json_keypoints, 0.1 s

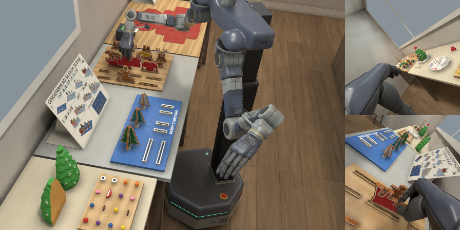R 428 -392 939, 0 0 -100, 39 92 0, 0, tips 15 35 124, 16 53 126, 7 44 66, -10 42 59, -22 40 54. L 233 697 1169, 39 27 -88, -73 -49 -48, 96, tips 15 12 123, 21 -106 124, 4 -106 125, -13 -107 122, -28 -104 102. Base. Camera 662 1451 2128, -21 -72 -66, -97 22 6
{"right": {"points": [428.1, -392.2, 1058.8, 424.5, -401.2, 938.8, 432.2, -382.8, 938.8], "thumb": [14.8, 35.4, 124.2], "index": [16.3, 53.2, 125.8], "middle": [6.7, 44.2, 66.2], "ring": [-9.7, 41.8, 59.1], "little": [-21.6, 40.4, 53.9]}, "left": {"points": [186.1, 663.7, 1274.5, 191.0, 668.1, 1141.4, 275.4, 725.1, 1197.0], "thumb": [15.1, 12.1, 123.1], "index": [21.1, -105.7, 124.2], "middle": [4.0, -106.2, 125.3], "ring": [-12.5, -106.9, 121.5], "little": [-28.1, -104.4, 102.2]}, "base": [0.0, 0.0, 0.000]}

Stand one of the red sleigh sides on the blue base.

{"right": {"points": [428.9, -390.1, 1098.3, 424.9, -399.2, 978.3, 433.1, -380.6, 978.3], "thumb": [16.3, 42.2, 122.2], "index": [17.4, 46.8, 123.7], "middle": [6.7, 44.2, 66.1], "ring": [-9.8, 41.1, 59.8], "little": [-21.4, 40.4, 53.8]}, "left": {"points": [185.9, 663.8, 1274.5, 190.8, 668.3, 1141.4, 275.2, 725.3, 1197.0]}, "base": [0.0, 0.1, 0.000]}
